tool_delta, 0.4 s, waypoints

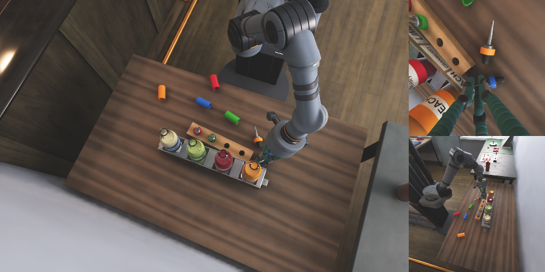R 124 952 205, -31 93 -17, 42 30 86, 12. Camera 984, -8 95 30, 100 8 0

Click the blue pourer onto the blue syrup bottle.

R501498495500500500488
